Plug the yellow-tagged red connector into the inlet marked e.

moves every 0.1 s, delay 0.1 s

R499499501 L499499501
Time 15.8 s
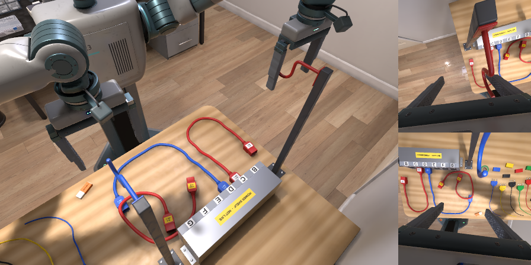C553 R448619328500600500416500445128e368569304 L563615388500600500416500445128e561562472

R499498500 L498497501
R499494500e501496499 L498493501e500495497
R498488500e501490499 L498487500e500488497
R498480501e501482499 L498480500e500480497
R498474501e501476500 L498473500e500475497
R498467501e501472500 L499467501e499471496
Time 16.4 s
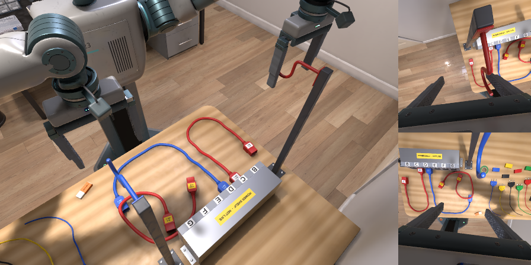C553 R448616328500600500416500445128e368566304 L563612388500600500416500445128e561559472

R499465501e502470501 L499465501e499470496
R499466500e502471500 L499466501e499471496
R499470500e502473500 L498470500e500472497
R498472500e501474499 L498471500e500472497
R498471501e501473499 L498471500e500472497
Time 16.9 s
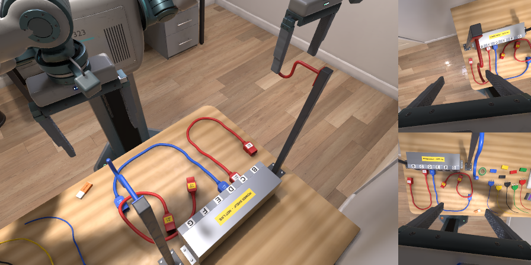C553 R448604328500600500416500445128e368554305 L563599388500600500416500445128e560547472

R498472501e501473499 L499471501e501472497
R498469501e501472500 L499469501e500471497
R499471501e501473500 L499470501e500472497
R499472500e501474500 L498471500e500473497
R499474500e501475499 L498473500e500474497
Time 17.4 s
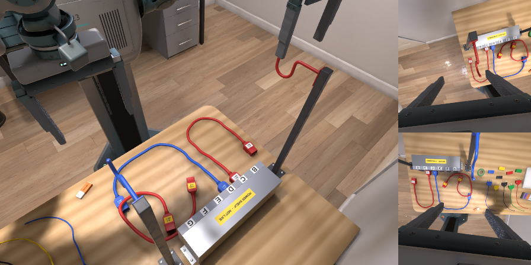C553 R448593328500600500416500445128e368543305 L563588388500600500416500445128e560536472

R498473500e501475499 L498473500e500473497
R498473501e501475499 L498473501e500473497
R498473501e501475499 L498472501e500473497
R498472501e501475499 L498472501e501473497
R499471501e501473499 L499470501e500472497
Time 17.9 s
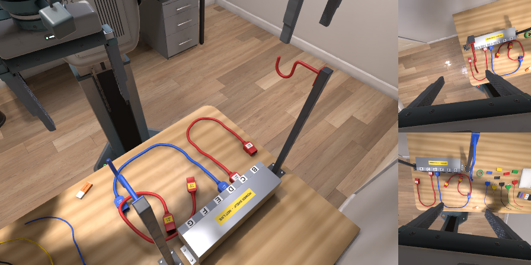C553 R448582328500600500416500445128e368533305 L563578388500600500416500445128e560526472

R499471501e501473499 L499471500e500472497
R499473500e501474499 L499472500e500472497
R498476500e501476498 L498476500e501474497
R498482500e501481498 L498482501e501479498
hold
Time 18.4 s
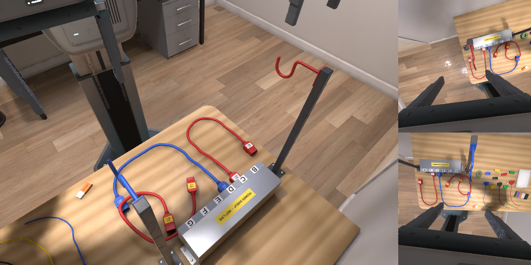C553 R448572328500600500416500445128e368522305 L563567388500600500416500445128e561515472

hold
hold
hold
L489503502500499500485
L479510504500498500470
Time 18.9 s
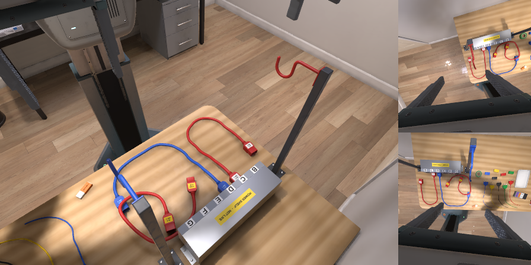C553 R448569328500600500416500445128e368519304 L563565388500600500416500445128e561512472

L464521505499494499500
L454530504499489499485
L448538501499481499500e501501497
L447542497498474499486e499497490
L449545493498468498500
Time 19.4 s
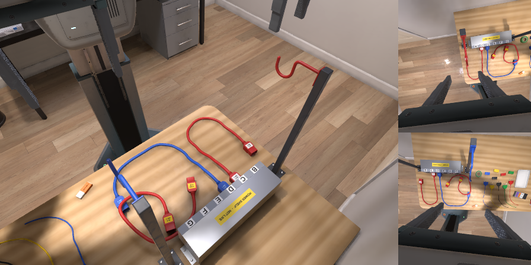C553 R448569328500600500416500445128e368519304 L549575389501600499425500434070e561513474

L452545489498464498485
L455547486498462498500
L458547484498461497500
L461549482498461497500e497502449
L462549480498461497500e496506443
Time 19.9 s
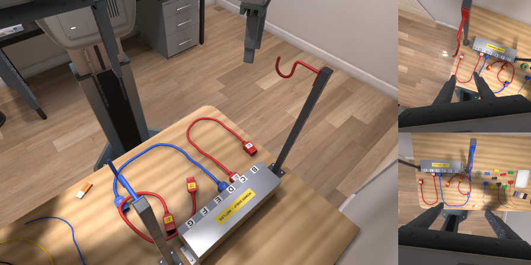C553 R448569328500600500416500445128e368519304 L533592384506600499460501408054e560510463

L464550478498462497500e493508438
L466551476499462497500e487507433
L468551475499462497500
L469552474500462497500
L471552474500462497500e486530432
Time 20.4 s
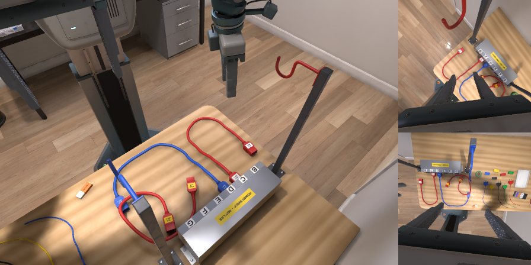C553 R448569328500600500416500445128e368519304 L518614375511599503516501401054e556512439

L472553473500461497500e486539434
L474553473500461497500e484540438
L475553473501461497500
L476553473501461497500
R499499502 L477553473502461497500
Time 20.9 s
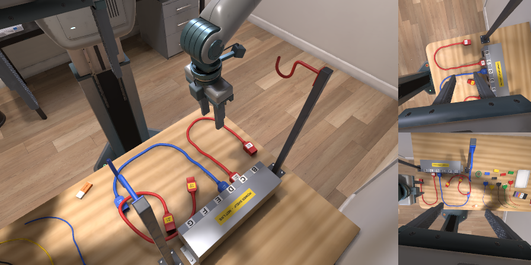C553 R448569327500600500416500445128e368518304 L508635364512599511564501423054e549524413

L478553472502461497500
L480553472502460498500
L481553473502460498500e476546462
L482553474502459498500e477546467
L482554475502460499500e482556474
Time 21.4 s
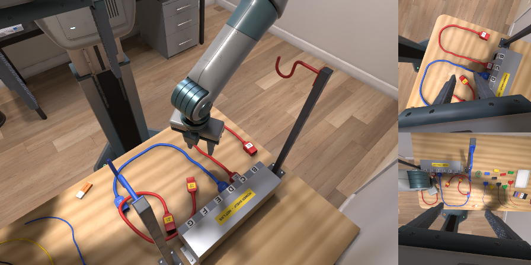C553 R448569328500600500416500445128e368518304 L499657352506598520595501467054e540540395

L483555475502461499500e486563480
L485558477502467500500
L488559479501474500500
L492553485500483500500
L495542490
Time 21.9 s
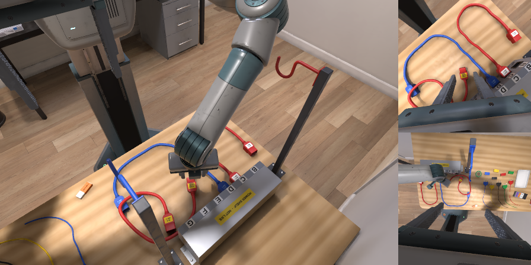C553 R448569328500600500416500445128e368518304 L493679343496597525599500514054e533563386

L497526495
hold
hold
hold
hold
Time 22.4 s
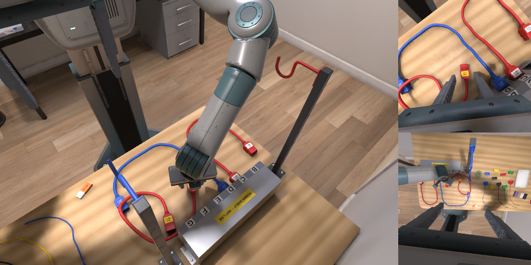C553 R447569328500600500416500445128e368518304 L492688341495597525598500519054e529572384

hold
hold
L501498502
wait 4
L500502502
L500507502
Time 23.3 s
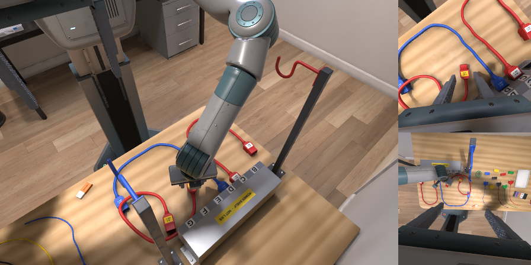C553 R448569328500600500416500445128e368519304 L493688341495597524598500519054e530572385

L499516503500500501500
L499523503
L499528505
L499529505500500501494
L499525505
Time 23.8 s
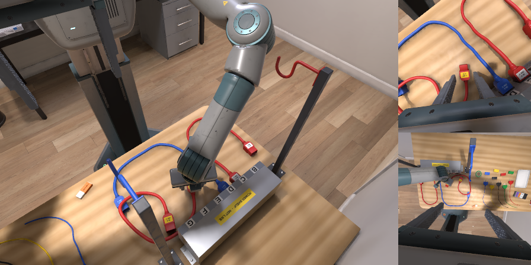C553 R448569328500600500416500445128e368519304 L492694341495597525598501519054e529577385

L499519504
L499511503
hold
hold
L500500502500500500460
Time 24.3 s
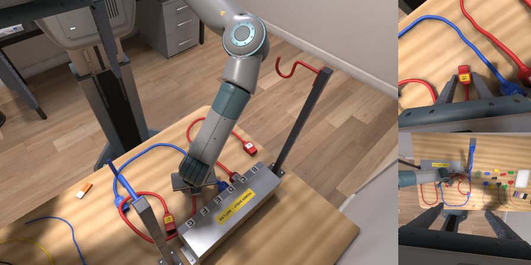C553 R448569328500600500416500445128e368519304 L492702343494597525598502519048e527583385

L500499502500500500460
L500499502500500500463
hold
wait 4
L501490501
L501478501
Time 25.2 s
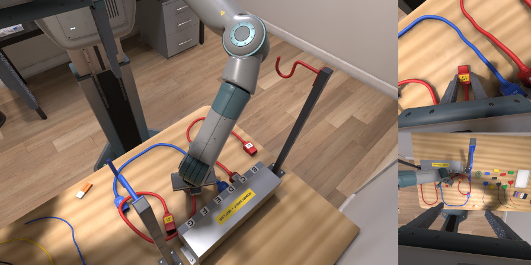C553 R447569328500600500416500445128e368519304 L492702343494597525598502519033e527583385

L502460500500502500500
L501445500499504500500
L500434501499510500500e511451501
L499429502499516500500
L498429503499524500500
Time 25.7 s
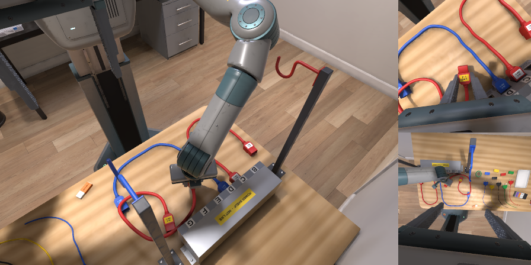C553 R448569328500600500416500445128e368518304 L493687342495597524599501515033e531571386

L497432502499530500500
L498439502498538501500
L499448503498543501500
L500459503497546502500
L501469503497548502500e502476505
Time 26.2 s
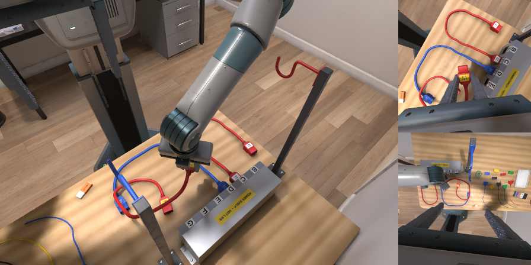C553 R447569328500600500416500445128e368518304 L492662343505598521596501473033e533552387

L501479504497549502500e504483506
L499486506497549503500e505486507
L497491508498549503500
L496494509498549504500
L496496510499549505500
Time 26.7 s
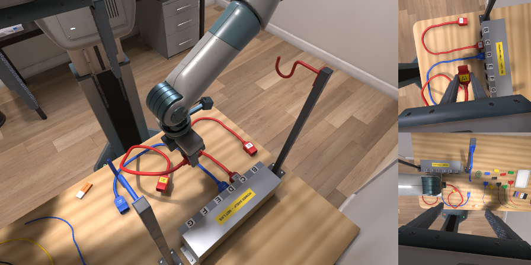C553 R448569328500600500416500445128e368519304 L492654344514599510559500419033e535544389

L497497509500549505500
L500500505500549505500e512502511
L505502500500550505500e512504511
L511507493501549504500e512508510
L516513487501549504500e511512509
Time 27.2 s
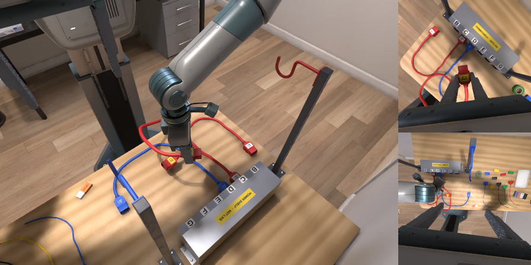C553 R448569328500600500416500445128e368519304 L492653346511599500496501400033e539543394

L520521482502548504500
L522530480502546504500
L520542481502540503500
L517555484501533502500
L513563487500523501500
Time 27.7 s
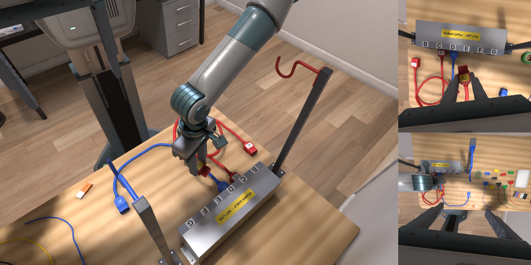C553 R448569328500600500416500445128e368519304 L499663339505600497438501422033e543551396

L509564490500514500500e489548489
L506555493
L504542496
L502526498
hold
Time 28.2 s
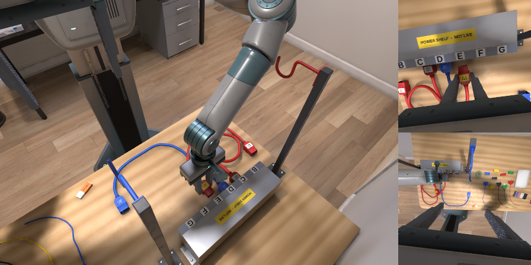C553 R448569328500600500416500445128e368519304 L503686335503600497423501436033e540567393

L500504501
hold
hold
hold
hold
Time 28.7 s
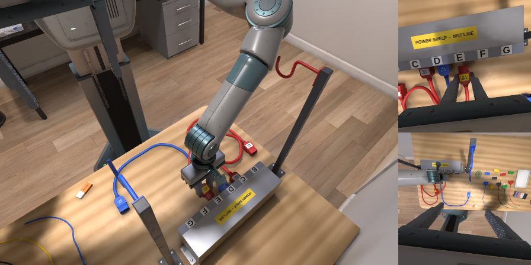C553 R448569328500600500416500445128e368519304 L503689335503600497423500437033e540570393

hold
hold
hold
hold
L500500502499501499500
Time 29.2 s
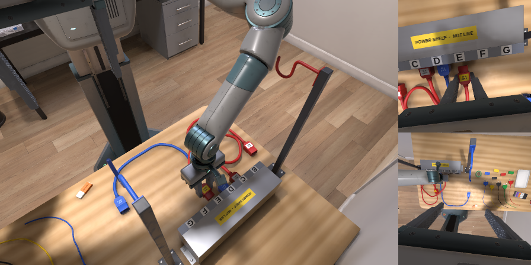C553 R448569328500600500416500445128e368519304 L503689335503600497423500437033e540570393

L500502502
L502505502496501497500
L502506501495501495500e501509503
L503505499493501495500e503512505
L503504497494501495500e503515506
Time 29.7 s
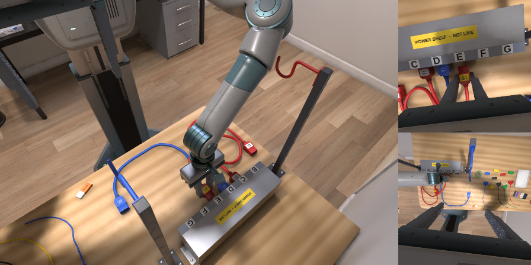C553 R448569328500600500416500445128e368519304 L503691335506600493422500437033e540571393

L505502496e502510504
L506501495e499507500
L507500494499500499500
L507499492499500499500
L507498491
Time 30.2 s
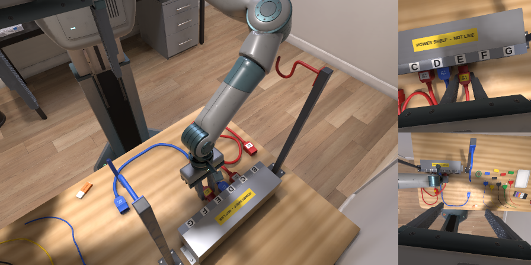C553 R448569328500600500416500445128e368519304 L505692333510599488422500438033e541574395

L508498491499500499500
L509498491
L510498489
L510498490498501498500
hold
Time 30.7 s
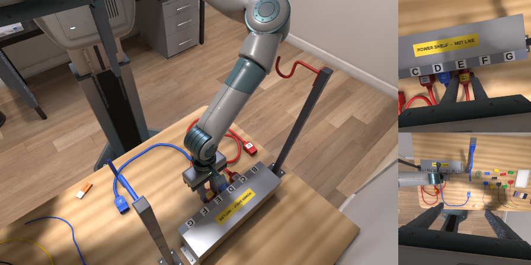C553 R447569328500600500416500445128e368519304 L507692331510599488422500438033e540575394

hold
L506498494498500499500
hold
hold
L503498498499500499500
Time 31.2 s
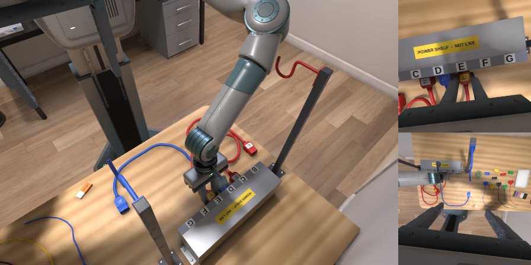C553 R447569328500600500416500445128e368519304 L508692330510599488422500438033e540575394

L500499501499500500510
L500499502499500500508
hold
L498499504
L497498504
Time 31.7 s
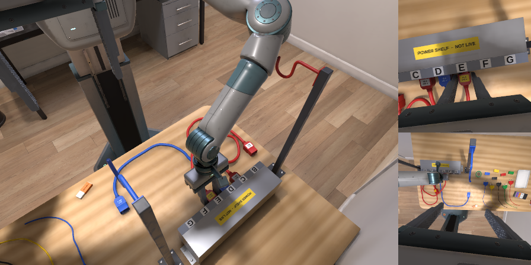C553 R448570327500600500416500445128e368519304 L508692329510599488422500438041e540575394

L493498509
L488499515
L485500518
L486500518
L489500514
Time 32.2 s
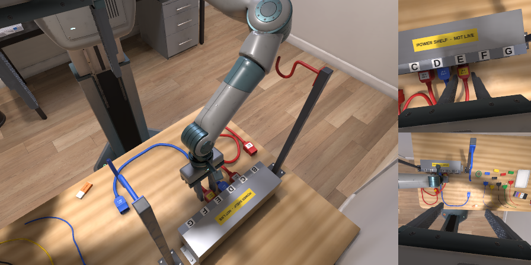C553 R448569328500600500416500445128e368519304 L504692334510599487422500438041e541574395

hold
hold
L498499502500500500473
hold
hold
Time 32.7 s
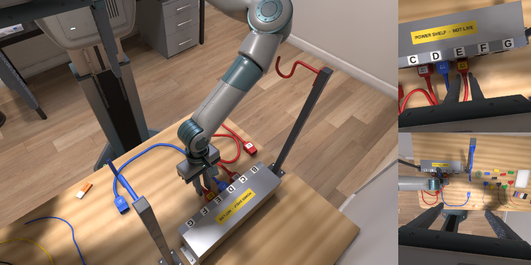C553 R448569328500600500416500445128e368519304 L502692336510599487422500438015e541574396

L500499501
hold
L502499498
L504499496
L507499492499500499500
L510499489
L512499487498500498500
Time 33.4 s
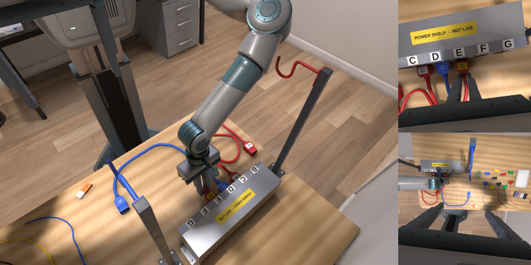C553 R447569328500600500416500445128e368519304 L502692336510599488422500438016e541575395

L513499486497500498500
L513498486497500498507
L514498485496500497506
hold
hold
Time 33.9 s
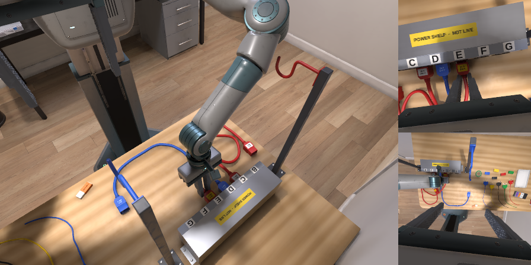C553 R447569328500600500416500445128e368519304 L503693335509599489422500437017e540575395

hold
hold
hold
hold
L511498489498501499500
L509498492500501501500
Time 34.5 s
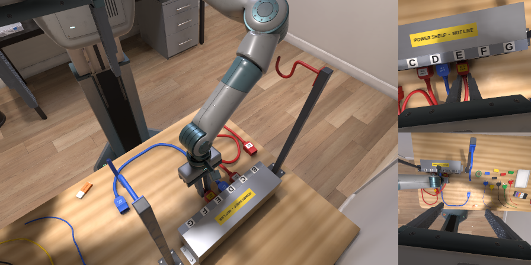C553 R447569328500600500416500445128e368519304 L503693335509599490422501437017e540575395

L507498494503501504500
L505498496505501505500
L505498496505500505500
L505499495503500504500e497501497
L507499493e497501497
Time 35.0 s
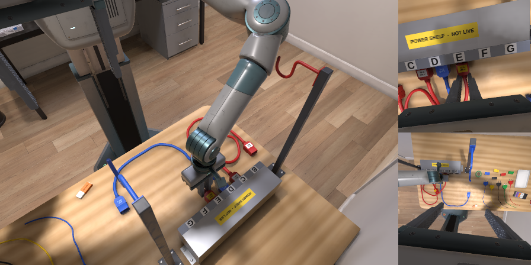C553 R448569328500600500416500445128e368519304 L503692335502600498422500438017e540576395

R500499501 L509499490499500500500
L512500488
L513500486497500498500
L515500484
L516500483
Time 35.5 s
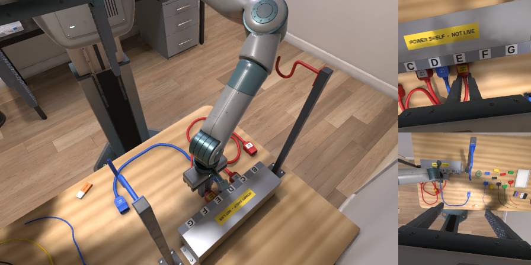C553 R447569328500600500416500445128e368519304 L503692335500600500422500437017e540576394

hold
L515500484496501497500
R502501499
L513500486
hold
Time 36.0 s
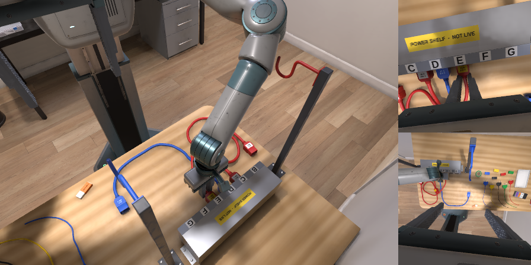C553 R447569328500600500416500445128e368519304 L504692334500600500422500437017e539576394

hold
L509500491497500498490
L505500496498500499500
L502500500
L499500503499501500500
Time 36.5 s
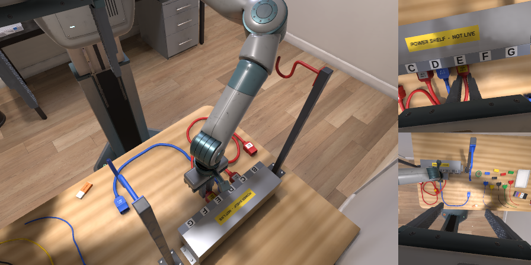C553 R447569328500600500416500445128e368519304 L504692334500600500422500437017e539576394

R500499501 L498500504
L498500504
L497500505
hold
hold
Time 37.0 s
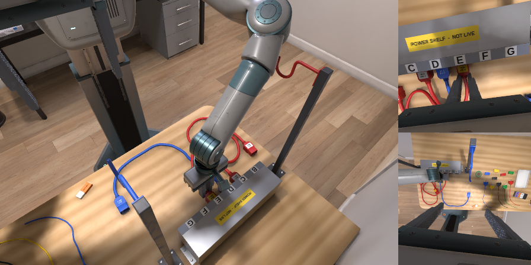C553 R448569327500600500416500445128e368519304 L504692334500600499422500438017e540575395

hold
L498500504501500501517
L499499503
L501494500
L501487499
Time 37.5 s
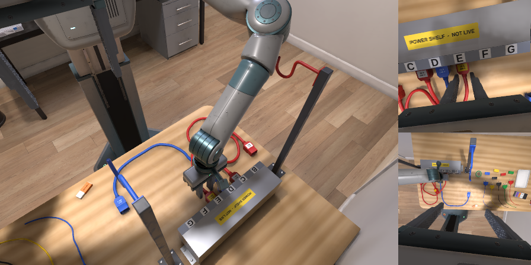C553 R447569328500600500416500445128e368518304 L503692335500600499422499438034e540575395

L499477502
L496468505500500500540
L492461510500500500540
L488459515500500500540
L485461520500500500540
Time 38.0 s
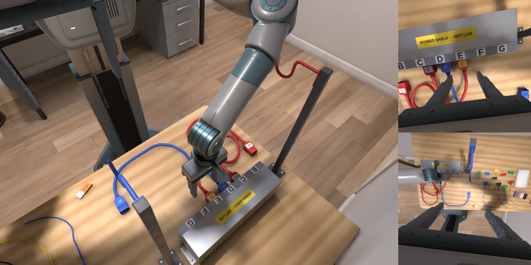C553 R448569327500600500416500445128e368519304 L502682336500600499422499438088e543570396

Re502503499 L483466522500500500526e505474504
L484474520
L487481516501500500500
L492488511
hold
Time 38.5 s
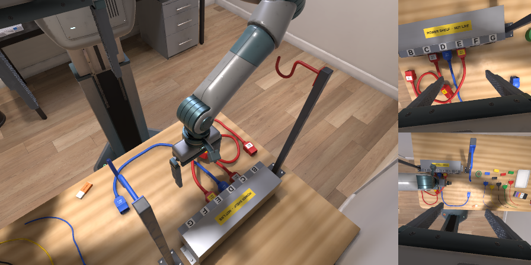C553 R448569328500600500416500445128e368519304 L497671343500600499422499438128e545560398

hold
hold
hold
hold
hold
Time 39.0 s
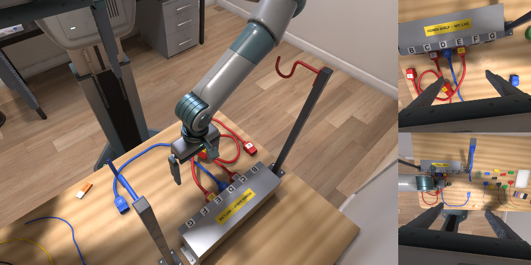C553 R448569328500600500416500445128e368519304 L496670344500600500422500438128e545558398

hold
hold
hold
hold
hold
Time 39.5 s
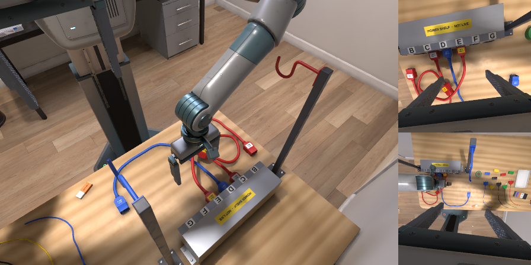C553 R448569328500600500416500445128e368519304 L496670344500600500422500438128e545558398

done
